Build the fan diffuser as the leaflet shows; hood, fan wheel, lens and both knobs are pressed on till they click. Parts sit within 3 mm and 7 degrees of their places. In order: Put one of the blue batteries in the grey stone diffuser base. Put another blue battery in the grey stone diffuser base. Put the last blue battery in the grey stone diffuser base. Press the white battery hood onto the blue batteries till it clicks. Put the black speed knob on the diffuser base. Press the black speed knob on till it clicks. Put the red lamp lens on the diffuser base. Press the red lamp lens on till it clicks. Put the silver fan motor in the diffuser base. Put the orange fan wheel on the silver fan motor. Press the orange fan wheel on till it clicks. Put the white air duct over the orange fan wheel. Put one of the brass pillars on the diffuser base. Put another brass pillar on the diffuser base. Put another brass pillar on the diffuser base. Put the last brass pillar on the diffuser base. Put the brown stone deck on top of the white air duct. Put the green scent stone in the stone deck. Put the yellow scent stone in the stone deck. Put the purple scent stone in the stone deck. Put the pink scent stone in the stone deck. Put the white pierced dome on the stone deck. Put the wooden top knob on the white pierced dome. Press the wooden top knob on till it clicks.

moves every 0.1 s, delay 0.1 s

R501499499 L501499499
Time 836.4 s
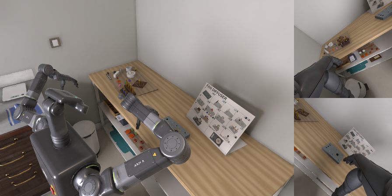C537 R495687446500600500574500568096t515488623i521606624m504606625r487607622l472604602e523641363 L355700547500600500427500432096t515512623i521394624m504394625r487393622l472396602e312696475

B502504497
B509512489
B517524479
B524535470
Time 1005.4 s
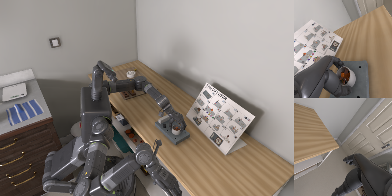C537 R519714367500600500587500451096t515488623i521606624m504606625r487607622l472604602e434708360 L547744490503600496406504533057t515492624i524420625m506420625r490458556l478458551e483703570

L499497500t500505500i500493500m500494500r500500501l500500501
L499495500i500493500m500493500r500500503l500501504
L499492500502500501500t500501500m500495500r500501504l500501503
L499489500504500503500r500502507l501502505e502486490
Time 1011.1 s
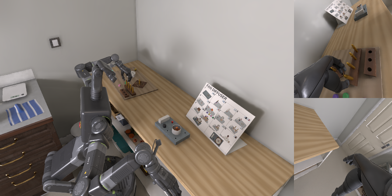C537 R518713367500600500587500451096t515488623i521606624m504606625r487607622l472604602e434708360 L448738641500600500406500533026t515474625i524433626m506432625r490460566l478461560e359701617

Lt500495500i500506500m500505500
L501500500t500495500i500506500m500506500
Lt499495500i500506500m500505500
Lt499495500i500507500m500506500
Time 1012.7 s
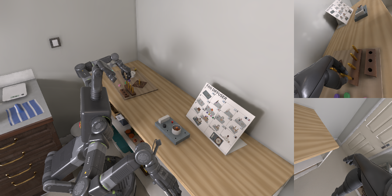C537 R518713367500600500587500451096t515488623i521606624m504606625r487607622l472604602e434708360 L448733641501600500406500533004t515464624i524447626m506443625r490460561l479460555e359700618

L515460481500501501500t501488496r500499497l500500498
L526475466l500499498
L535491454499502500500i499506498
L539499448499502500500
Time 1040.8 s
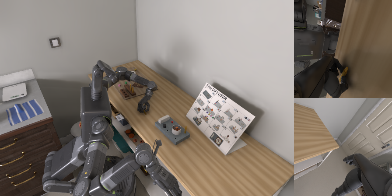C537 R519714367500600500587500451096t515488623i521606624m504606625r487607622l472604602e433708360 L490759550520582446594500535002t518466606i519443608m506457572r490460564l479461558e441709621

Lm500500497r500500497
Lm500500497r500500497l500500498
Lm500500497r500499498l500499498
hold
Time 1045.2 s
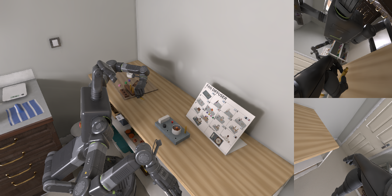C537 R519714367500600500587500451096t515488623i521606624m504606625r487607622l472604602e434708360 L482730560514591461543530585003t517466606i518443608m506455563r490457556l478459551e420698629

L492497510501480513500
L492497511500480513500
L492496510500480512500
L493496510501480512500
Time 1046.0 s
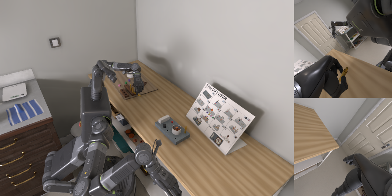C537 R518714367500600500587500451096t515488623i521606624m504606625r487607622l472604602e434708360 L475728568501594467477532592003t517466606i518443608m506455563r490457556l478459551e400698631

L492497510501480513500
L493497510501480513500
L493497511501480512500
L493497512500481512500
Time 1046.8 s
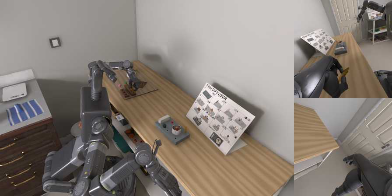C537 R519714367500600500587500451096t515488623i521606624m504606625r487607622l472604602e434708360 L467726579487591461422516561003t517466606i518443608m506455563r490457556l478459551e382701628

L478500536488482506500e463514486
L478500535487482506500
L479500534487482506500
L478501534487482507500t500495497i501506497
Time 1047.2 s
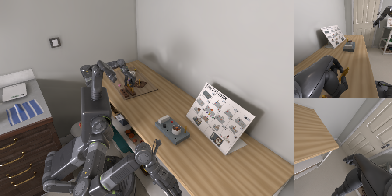C537 R518713367500600500587500451096t515488623i521606624m504606625r487607622l472604602e434708360 L458726592492581442408516535003t517466606i518443608m506455563r490457556l478459551e366706621

L478500535487482507500t500498498i501504498
L478500535487482507500t500499498i501503498m500501501
L479501534488482506500m500501502r500500501l501500501e481506485
L479501533488482506500t500499499
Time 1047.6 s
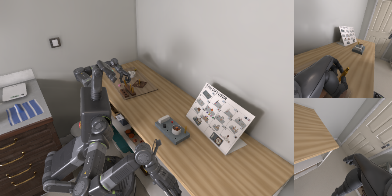C537 R518714367500600500587500451096t515488623i521606624m504606625r487607622l472604602e434708360 L449726606503568427401511506003t517466606i519443608m506455563r490457556l478459551e354708614

L482504528488484506500
L485507523490486506500
L491514515494491504500
L495520509
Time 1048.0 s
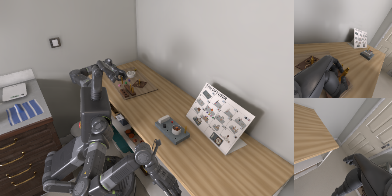C537 R518713367500600500587500451096t515488623i521606624m504606625r487607622l472604602e434708360 L441727618517556419402502481002t517466606i519443608m506456564r490457557l478459552e348709608

L499523504
L501523501
L501523500
L501520500
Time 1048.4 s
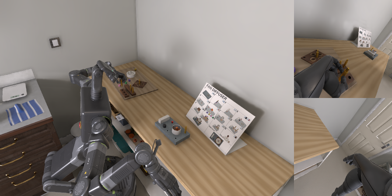C537 R518714367500600500587500451096t515488623i521606624m504606625r487607622l472604602e434708360 L440736620519554418402500478002t517466606i519443608m506456564r490457557l478459552e347710608

L501512500
hold
L501500500
hold
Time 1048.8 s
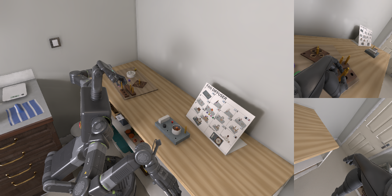C537 R518713367500600500587500451096t515488623i521606624m504606625r487607622l472604602e434708360 L440742620518555418402500478002t517466606i519443608m506456564r490457557l478459552e347710608

hold
hold
L502500500
L503500500
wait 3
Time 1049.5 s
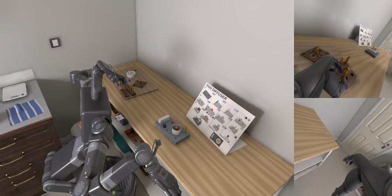C537 R518714367500600500587500451096t515488623i521606624m504606625r487607622l472604602e434708360 L440742620518555418402500478002t517466606i519443608m506456564r490457557l478459552e348710608

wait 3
L501503500495500499500
L501505501491500499500
L501504502
L501502502498500500500
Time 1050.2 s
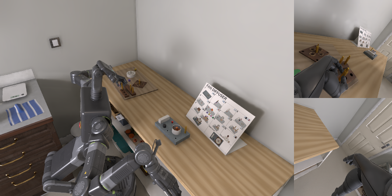C537 R518714367500600500587500451096t515488623i521606624m504606625r487607622l472604602e434708360 L440743620519548414402499478002t517466606i519443608m506456564r490457557l478459552e349711609

L501501500
L501502500
L501503500
L501503500
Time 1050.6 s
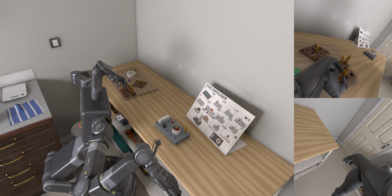C537 R518714367500600500587500451096t515488623i521606624m504606625r487607622l472604602e434708360 L440744620519547414402499478002t517466606i519443608m506456564r490457557l478459552e349711609

L501503500
L501503500
hold
hold
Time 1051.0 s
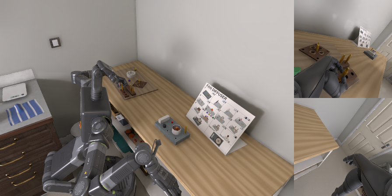C537 R518714367500600500587500451096t515488623i521606624m504606625r487607622l472604602e434708360 L440745620519547414402499478002t517466606i519443608m506456564r490457557l478459552e349711609

Lt500498498i500504498
Lt501497498
Lt501496497i501506497m500500499r500500499
L501501501t501495497l500500499
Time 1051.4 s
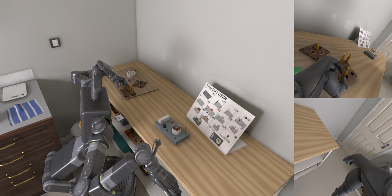C537 R518714367500600500587500451096t515488623i521606624m504606625r487607622l472604602e434708360 L440745620519547414402499478002t517466606i518442608m506456564r490457557l478459552e349711609

L501502501t501494497i502507496
L501502500m500499499
L501502500t500493497i501509496
hold
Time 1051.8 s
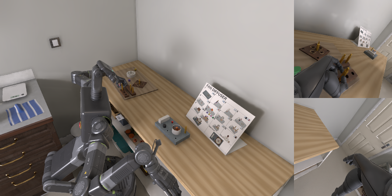C537 R518714367500600500587500451096t515488623i521606624m504606625r487607622l472604602e434708360 L440746620519547414402499478002t517466606i520443608m506455563r490457556l478459551e349711609

hold
hold
L501500500t501494497i501506497
L501501501t500498499i500502499
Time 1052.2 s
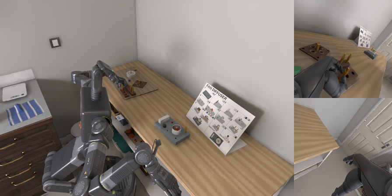C537 R518714367500600500587500451096t515488623i521606624m504606625r487607622l472604602e434708360 L440746620519547414402499478002t517466607i518443609m506455563r490457556l478459551e349712609

Lt500501500i500499500
Lt500502500
Lt500503500i500498500
Lt500506501i499492499m500501504r500501502l500500502
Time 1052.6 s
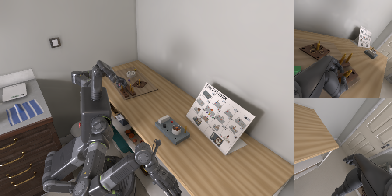C537 R518714367500600500587500451096t515488623i521606624m504606625r487607622l472604602e434708360 L440747621519547414402499478004t516467606i518442609m506455563r490457556l478459551e350712610

Lt500510500i499488499m500502507r500502506l500501503
Lt500510501i498488499m500502507l501502506
Lt500506500m500501507r500501503
Lr500500502l500500503
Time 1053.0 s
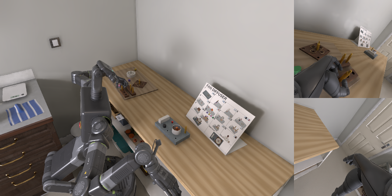C537 R518714367500600500587500451096t515488623i521606624m504606625r487607622l472604602e434708360 L440747621519547414402499478019t516478607i517430608m506457570r490459562l478460555e350712610

Lt500500499i500499500m500500503r500500502l500500502
hold
L501498502r500500502
L500495505m500500501r500500502l501500501
L499490509r500500502
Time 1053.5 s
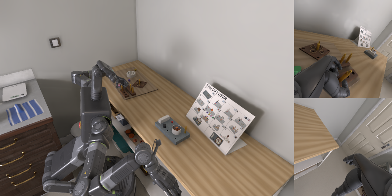C537 R518714367500600500587500451096t515488623i521606624m504606625r487607622l472604602e434708360 L440747621519547414402499478021t516478606i517428608m506457573r490460564l478461558e350712610

L498486513l501500501
L498481514e503499503
L498476513e504501503
L499474509
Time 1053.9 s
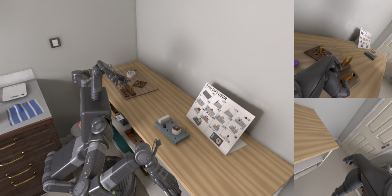C537 R518713367500600500587500451096t515488623i521606624m504606625r487607622l472604602e433708360 L439741625519547414402499478021t516478606i517428608m506457574r490460566l479461559e351711611

L501477503
L502480500
L501487500
L500493500
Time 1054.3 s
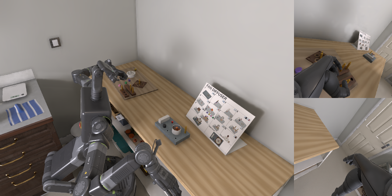C537 R518714367500600500587500451096t515488623i521606624m504606625r487607622l472604602e434708360 L439731628519548414402499478021t516478606i517428608m506457574r490460566l479461559e351710611

hold
hold
hold
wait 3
L502496500504503499500
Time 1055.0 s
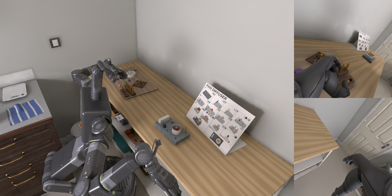C537 R518714367500600500587500451096t515488623i521606624m504606625r487607622l472604602e434708360 L439730628519547414402499478021t516478606i517428608m506457574r490460566l479461559e351710611

L502492500509506498500
L502492499514510497500
L502494499517512496500
L503494499518513496500
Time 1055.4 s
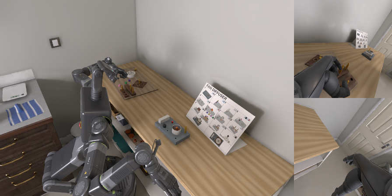C537 R518713367500600500587500451096t515488623i521606624m504606625r487607622l472604602e434708360 L439728628514557419401504486021t516478606i517428608m506457574r490460566l479461559e353709612

L503494498518514496500
L502495498518513496500
L502495498518513496500
L502495498518513496500
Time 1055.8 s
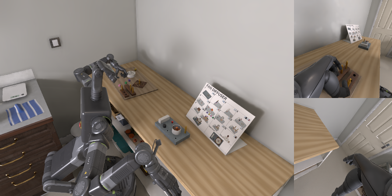C537 R518714367500600500587500451096t515488623i521606624m504606625r487607622l472604602e434708360 L439726627503576435401511508021t516478606i517428608m506457574r490460566l479461559e356709615

L502495497518514496500
L501495497518514496500
L501496498518513496500
L501496498518513496500
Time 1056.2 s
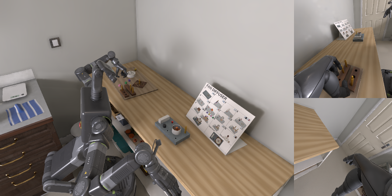C537 R518714367500600500587500451096t515488623i521606624m504606625r487607622l472604602e434708360 L439725627497590457405512530021t516478606i517428608m506457574r490460566l479461559e358708617

L501496497518513496500
L501496497518513496500
L500496497517512496500
L500497498514510497500e501505501
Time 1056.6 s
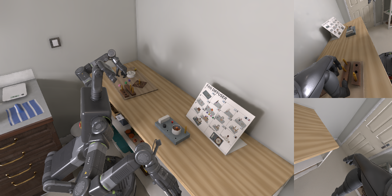C537 R518714367500600500587500451096t515488623i521606624m504606625r487607622l472604602e434708360 L439724627497599484414506550021t516478606i517428608m506457574r490460566l479461559e359708617

L500498499511508498500
hold
L501500500
L501500500500500500500
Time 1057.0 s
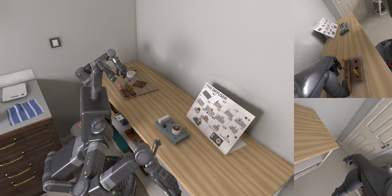C537 R518714367500600500587500451096t515488623i521606624m504606625r487607622l472604602e433708360 L439723627500600500420500560021t516478606i517428608m506457574r490460566l479461559e360709617

hold
hold
L501499500t501502504i500496506m500500504
Lt501510513i501486515m499495522
Lt500522517i501474516m499473543
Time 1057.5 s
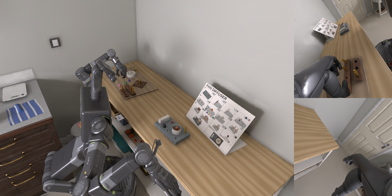C537 R518714367500600500587500451096t515488623i521606624m504606625r487607622l472604602e433708360 L439723627500600500420500560023t517480608i517425611m506457577r490460566l479461559e359709617

Lt499529512i504472509m500448545
Lt499524504i506484503m501444528
Lt498513500i503495501m501464508
Lt499505499i504498500m501482500
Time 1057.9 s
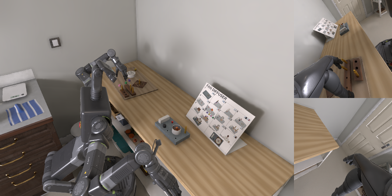C537 R518714367500600500587500451096t515488623i521606624m504606625r487607622l472604602e433708360 L439723627500600500420500560094t516509623i521396625m506405626r490460566l479461559e360709617

hold
Li502497499
Lt500501500
hold
